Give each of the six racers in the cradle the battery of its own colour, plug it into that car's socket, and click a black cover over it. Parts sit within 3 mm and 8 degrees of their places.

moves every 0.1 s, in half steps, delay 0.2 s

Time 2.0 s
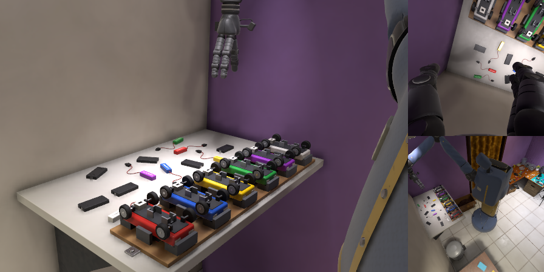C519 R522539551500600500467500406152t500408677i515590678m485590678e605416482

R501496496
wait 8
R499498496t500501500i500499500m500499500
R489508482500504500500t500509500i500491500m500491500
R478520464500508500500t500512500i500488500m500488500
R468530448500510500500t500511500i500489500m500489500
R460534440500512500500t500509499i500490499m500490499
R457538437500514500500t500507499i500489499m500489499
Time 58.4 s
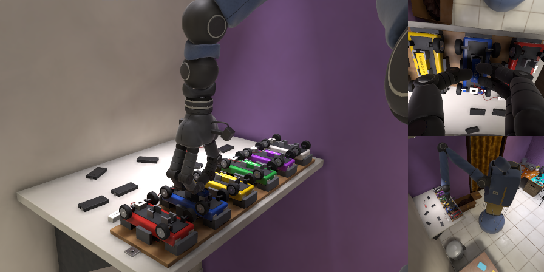C519 R500592429500600500442500418007t500482659i515509658m485514661e580434455

R502498499500502500500
R502498499500506500500
R501500496500508500500
R501504496
R501506498
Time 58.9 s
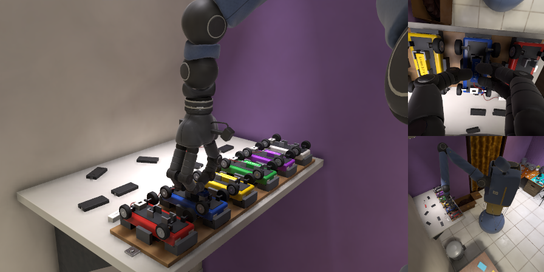C519 R500592429500600500439500421007t500482659i515509658m485514661e580435455

R501508498
R501496498
hold
hold
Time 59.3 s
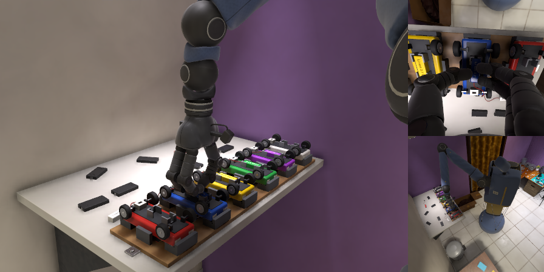C519 R500593429500600500439500421008t500481659i515509658m485514660e579436456

hold
R502496499
hold
hold
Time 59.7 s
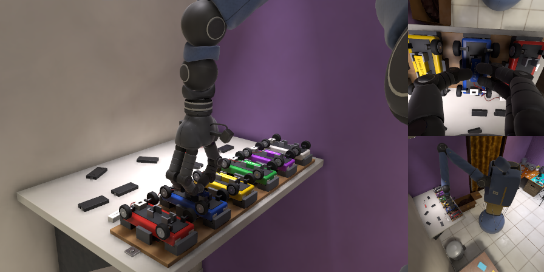C519 R500592429500600500439500421008t500481659i515509658m485514661e580435455

R502492499
R502488501502500501500
hold
hold
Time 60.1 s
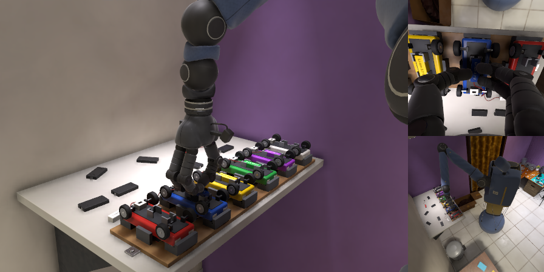C519 R500592430500600500439500421008t500481659i515509658m485514661e580434455

hold
R501498498500498500500
R501498498
R501500498
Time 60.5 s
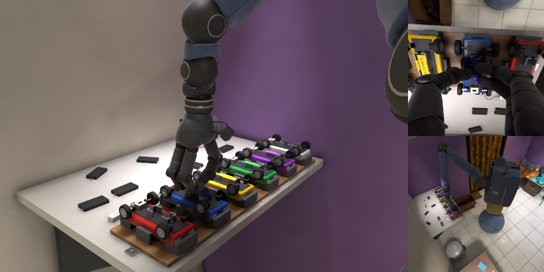C519 R500591430500600500439500420008t500481659i515509658m485514661e580434455

R501504498
R501506498
R501508498
R501496498
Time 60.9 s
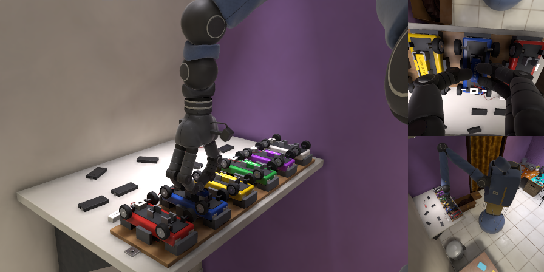C519 R500592430500600500440500420008t500481660i515509658m485514660e579435455

R500492500
hold
Rt500507496m500492497
hold
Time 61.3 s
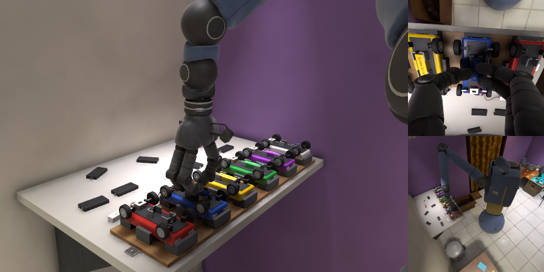C519 R500592430500600500440500420008t500481660i515509658m485514661e579435455

hold
R501494496
R501492496500498500500
R501492496
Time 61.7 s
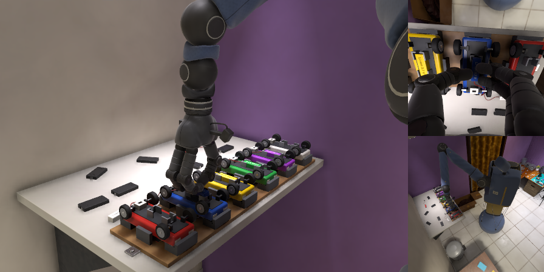C519 R500592430500600500440500420007t500483659i515509658m485515662e580435455

hold
hold
hold
R502498501
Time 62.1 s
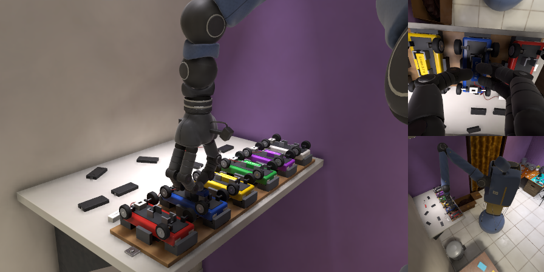C519 R500591429500600500440500420007t500483659i515509658m485515662e580435455

R502500501500502500500t500505498m500490495
R500502500
R500504500
R501496498
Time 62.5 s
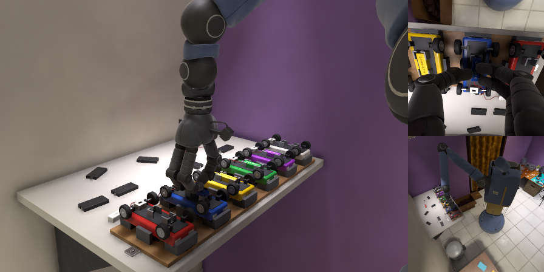C519 R500592430500600500440500420007t500483659i515509658m485515662e580435455

hold
R501496498
hold
hold
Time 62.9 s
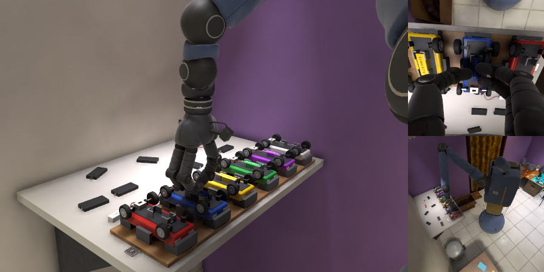C519 R500592430500600500440500420007t500482660i515509658m485514662e580435455

hold
R502496501
R502494501499502502500
hold
hold
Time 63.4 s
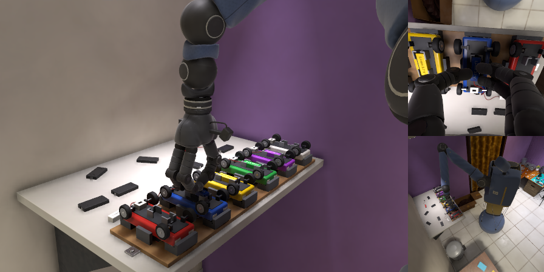C519 R500591430500600500439500421007t500482660i515509658m485514662e580435455

hold
hold
R504496495
R506498495
R503500497
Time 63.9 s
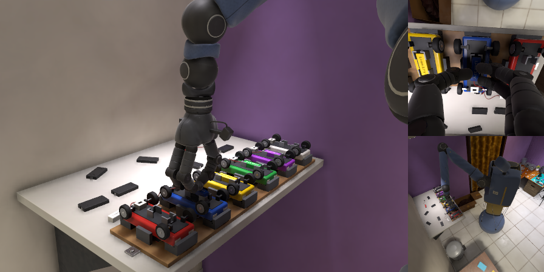C519 R500591430499600500439499421007t500482660i515509658m485514662e581435455

R503504497
R501506498
R502506499
R502504499
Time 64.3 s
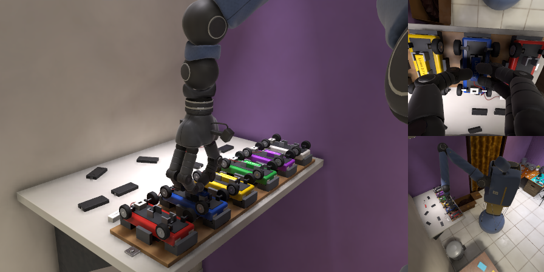C519 R500593430499600500439499421007t500482660i515509658m485514662e580436456

R502502499
R502496499
hold
hold
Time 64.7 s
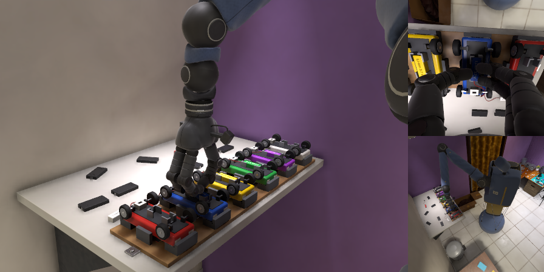C519 R500593430499600500439499421007t500482660i515509658m485514662e580436456

R501498498
hold
hold
Rm500492496
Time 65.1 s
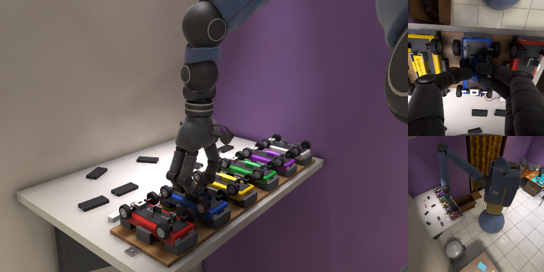C519 R500593430499600500439499421007t500482660i515509658m485514662e580436456

R502500499t500502499m500496498
R502498499t500499500m500501500
R502496499t500498500i500502500m500502500
R501490498t500496500i500504500m500503500
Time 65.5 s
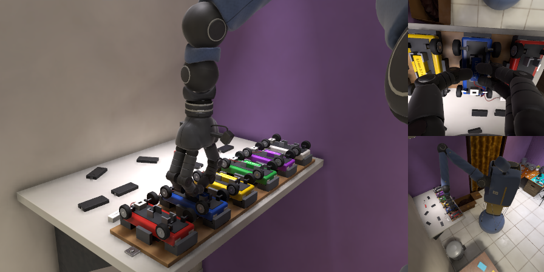C519 R500593430499600500439499421007t500482660i515509658m485515662e580436456

R499478498t500495500i500505500m500505500
R487456494501498498500t500490499i500514501m500511499
R471440493502498499500t500494499m500509499
R440454492505496497500i500510501
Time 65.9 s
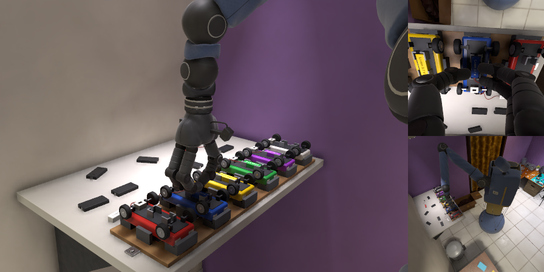C519 R498587429500600500440500420023t500474659i515518659m485522661e581434454

R416480489506494495500i500505501
R405498488504494495500e406544528
R409500489505494497500e416552529
R419498490505494497500e426564532
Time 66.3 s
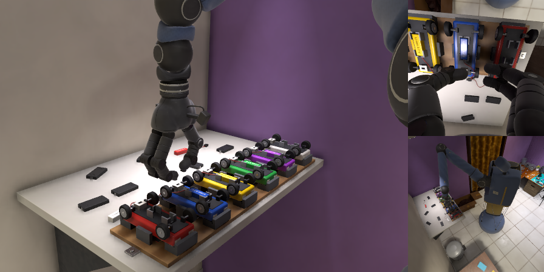C519 R481583428503600504443505418030t500473659i515525660m485526661e566436456

R430500489505494497500e427552522
R434506490504494499500e426526503
R436508491504494499500
R444524491504496499500
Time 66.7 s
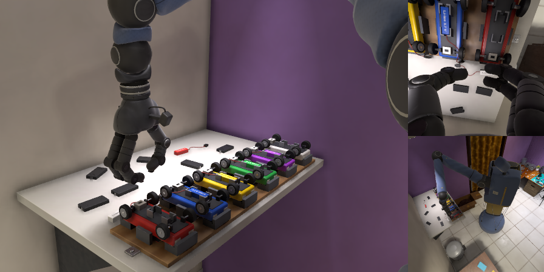C519 R467584427505600507446508416030t500473659i515525660m485526661e550444459

R456550493502496499500
R472564496
R490554499502498501500
R501532498
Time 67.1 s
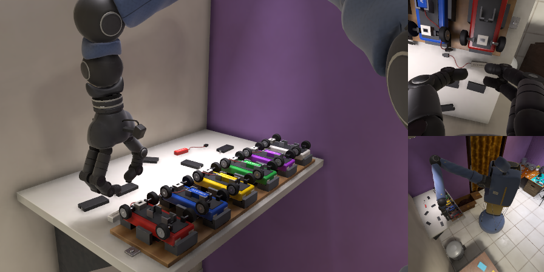C519 R456595426507599509449511415030t500473659i515525660m485526661e533447456

R505512497
hold
hold
hold
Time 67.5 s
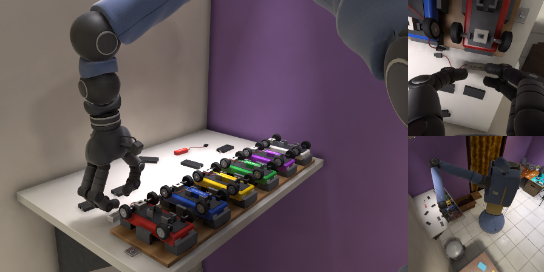C519 R457598425506599510449511415030t500473659i515525660m485526661e531450457

R505506510
R512514522
R515522527500502500500
R514524523
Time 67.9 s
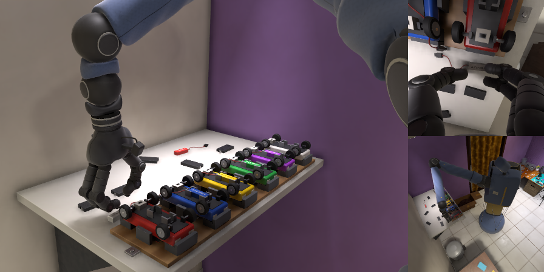C519 R458600428506599509449511415030t500473659i515525660m485526661e532451458

R510524514
R505520504
R502510499
R501502498
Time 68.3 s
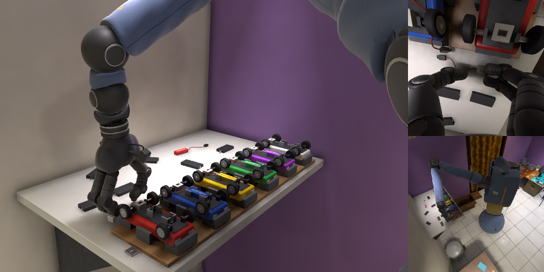C519 R459606431507599509448511415030t500473659i515525660m485526661e533455460

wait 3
Ri500501501m500500499
hold
hold
R495498503m500499500
R484498512
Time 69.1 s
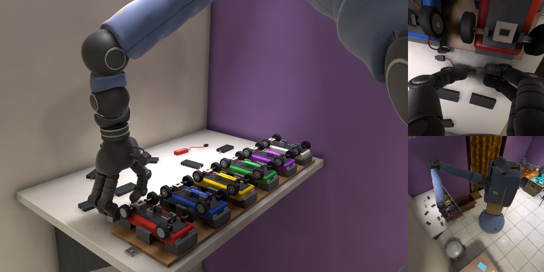C519 R459606431506599509448511415030t500473659i515525660m485526660e533456460

R476498518
R475498520i500502502
R476498518
R478498516
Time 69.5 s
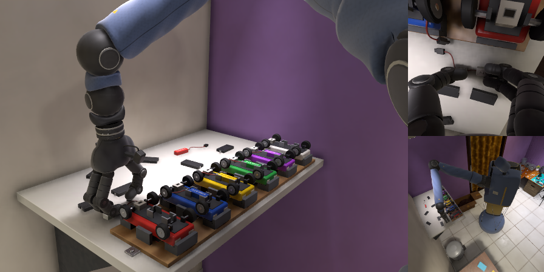C519 R455606435507599509448511415030t500473659i515525660m485525660e530456459

R481498513501500502500
hold
hold
Ri500503502
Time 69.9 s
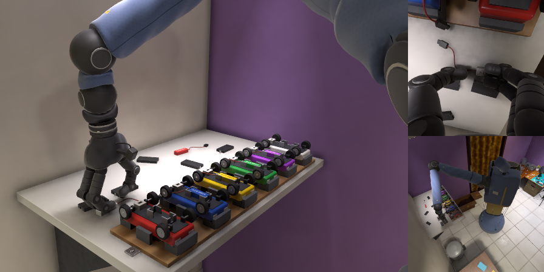C519 R451606438506599509448511415030t500473659i515525660m485525660e529456459

hold
R502496499
R502488499
R502478499m500501500
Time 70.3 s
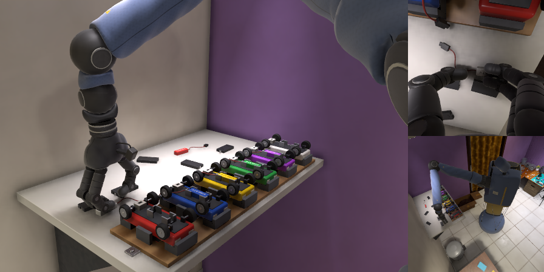C519 R451606438506599509448511415030t500473659i515526661m485525660e529456459

R503462497i500500499
R501454496500510500500i500499499
R498454493501532502500i500498499
R497464491500556506500
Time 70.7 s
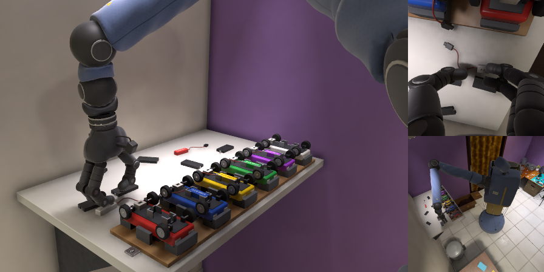C519 R451599438506599509446511417031t500473659i515527661m485526660e532453459

R495474488500574508500m500499500
R497482489500584508500
R495482488500588508500e514526517
R494482486500590508500
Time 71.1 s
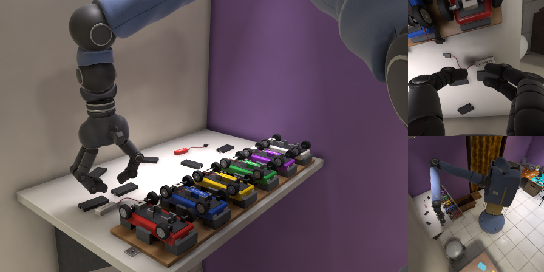C519 R450594436504600506412506453030t500473659i515526661m485526660e537456462

R494482486498590506500
R498490487496588505500
R497504489496582505500
R499522491499568504500
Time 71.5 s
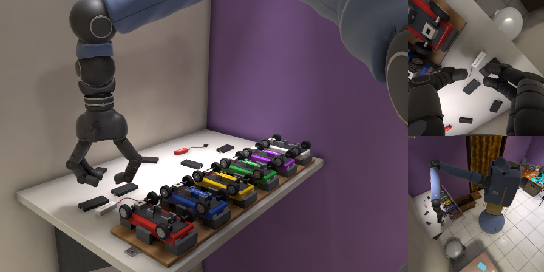C519 R448591433501600502403501525030t500473659i515526661m485525660e540462465

R499534496499546502500
R501532496499526502500
R501516498
hold
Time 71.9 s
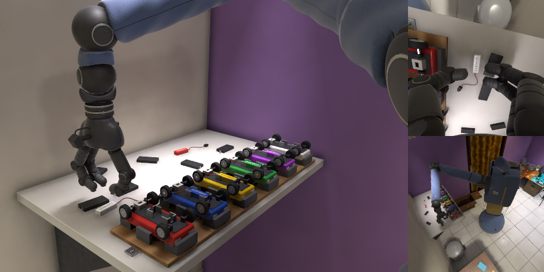C519 R447598432500600501415500552030t500473659i515526661m485525660e540468468

R502496499500500500500
hold
R502506499
R502526499500498500500
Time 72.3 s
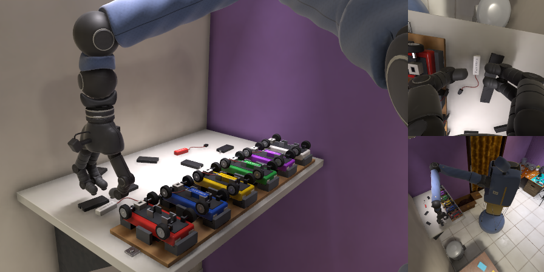C519 R448598432500600501415500553030t500473659i515526661m485525660e540469468

R502542501
R502542501
R502532499
R503514497
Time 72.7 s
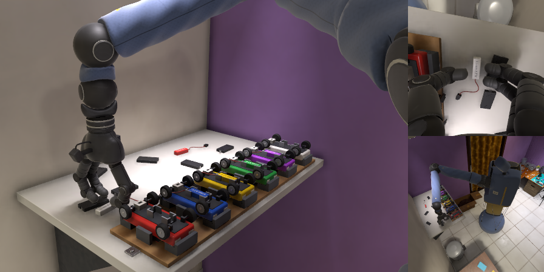C519 R447606433501600501415500552030t500473659i515526661m485525660e537472468

Rm500502502
R502504499i500502501m500503502
hold
Rt500506500i500496501m500497502
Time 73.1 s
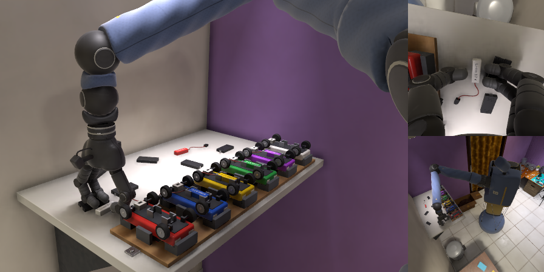C519 R447607433500600501415499552029t500473659i515524659m485524658e537472468

Ri500496501
Ri500496501
Rt500504500i500495501m500497502
Ri500495501m500497502
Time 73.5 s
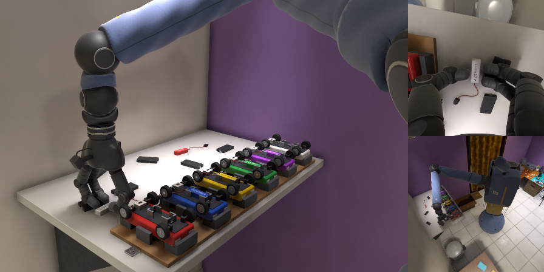C519 R447608433500600501415499552019t500478659i515520660m485520658e537472468

Rt500503500m500497502
Rt500504500i500495500m500497502
Rt500499499i500500499m500497501
Rt500500499i500499499m500501501
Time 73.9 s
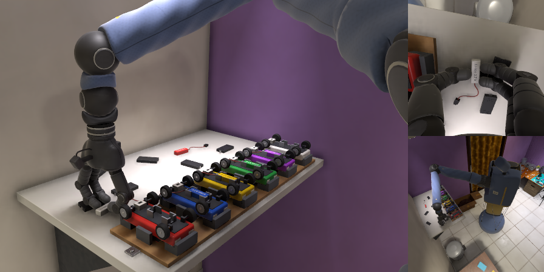C519 R447608433500600501415499552012t500481660i515516661m485516659e537472468

Rt500502497i500497498m500500499
R504494499500498500500m500501500
R508470502t500504498m500500501
R510448507498496499500t500503500
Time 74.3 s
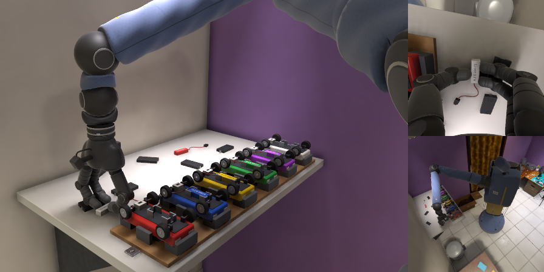C519 R447608433500600501414499552012t500481658i515515660m485516659e537472468

R519438514498494499500m500498500e545516516
R525444520500492500500t500503499i500497499m500497499e549522517
R526446525500490500500t500504498i500496499e547512512
R528446525501488498500t500505498i500495499m500497499e537480501
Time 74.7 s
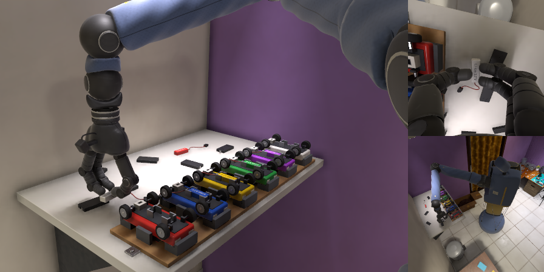C519 R451597436499600500412499548011t500482659i515515660m485515660e547475471

R528448525502488499500e531446488
R529448528502490499500i500495498e528420477
R532446531501488498500m500496498e530408469
R542444540500484500500e543414469
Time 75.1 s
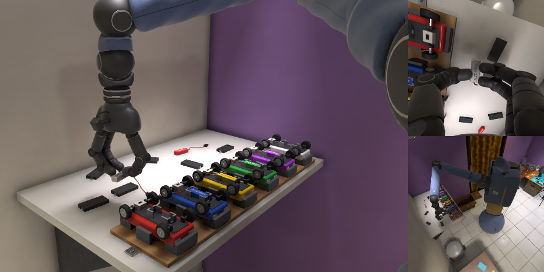C519 R456587442500600501409499541011t500482659i515515661m485515660e555464469

R551442551500478500500e558430474
R564450563500470500500e571448480
R575462575500462500500e573458480
R580478581500458500500e569460479
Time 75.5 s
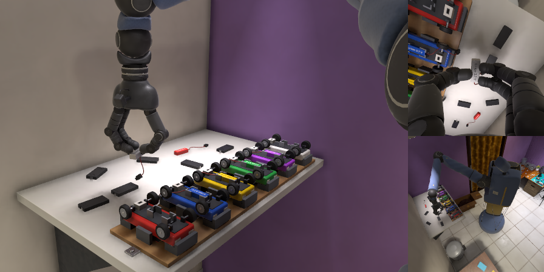C519 R469575455500600501402499521010t500482659i515515661m485515660e568448463

R583488584501456498500
R586494583501454498500
R586496583500454500500
R586496583502454501500
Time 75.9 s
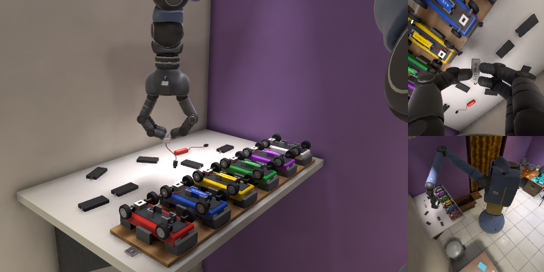C519 R484574471500600500400500492010t500482659i515515661m485515660e583439458

R586496583502454499500
R586494583502454499500
R585494584502454499500e519474479
R584494582502454501500e512478481
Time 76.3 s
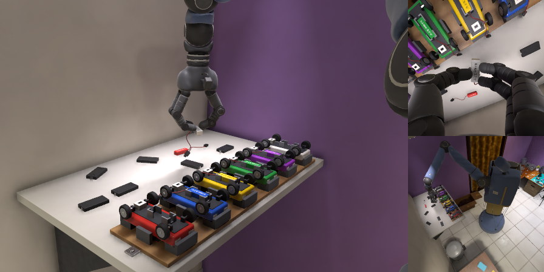C519 R502574489500600500409500459010t500482659i515515661m485515660e593432452

R586496583502454501500
R584496582502454501500e516500496
R586494581502454499500e513504500
R585496572501456498500e502500499
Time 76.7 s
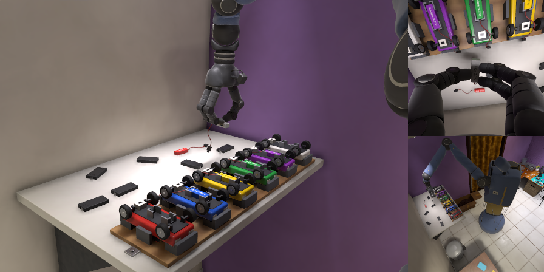C519 R522574509499600500431500428010t500482659i515515661m485515660e597428448

R581496562501460498500e497494497
R579494551502466499500
R577494542502468499500
R575496535502470501500
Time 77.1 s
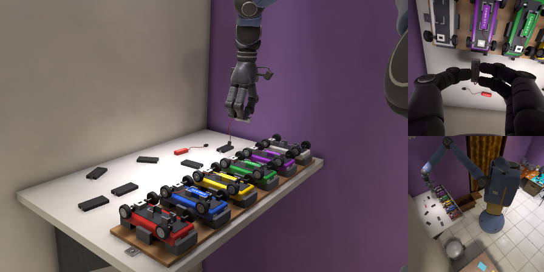C519 R537574521500600500451500413010t500482659i515515661m485515660e599426446

R572496532502472501500
R561496527502478499500
R548496521501482498500
R530496511500488500500
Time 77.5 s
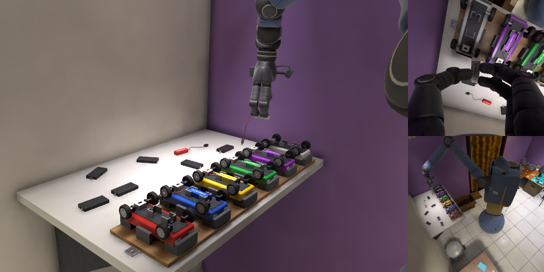C519 R552574528500600501470501405010t500482659i515515661m485515660e601424444

hold
R502496499
hold
hold
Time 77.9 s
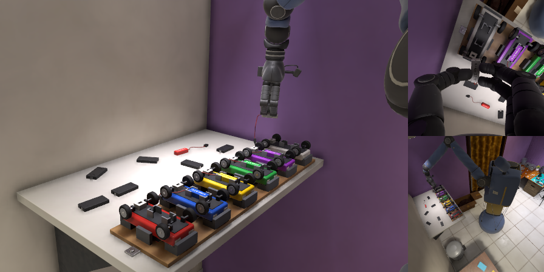C519 R556574530500600500475500403010t500482659i515515661m485515660e602424443

hold
hold
R497498497
hold
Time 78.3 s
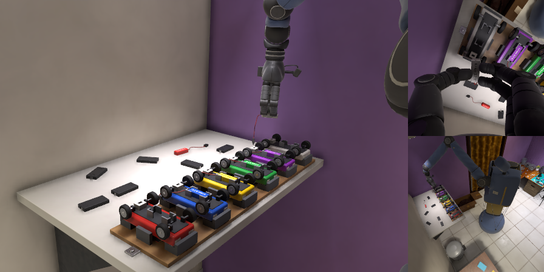C519 R556574530500600500475500403010t500482659i515515661m485515660e602424443

hold
hold
R509516492500502500500
R516534488
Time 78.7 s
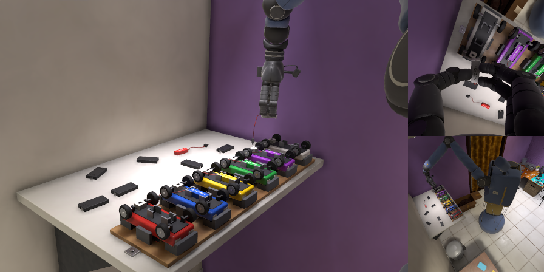C519 R556574530500600501475500403010t500482659i515515661m485515660e601424443

R524542484500508500500
R531540482500514500500
R533536481500520500500
R537532482502526501500
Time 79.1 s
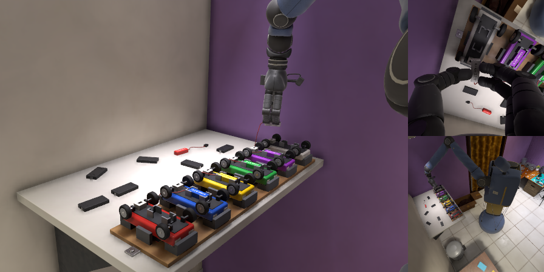C519 R560582527500600500469500405010t500482659i515515661m485515660e605427445

R535526481502530501500
R536522484500532500500
R531518487500530500500
R525516487500526500500
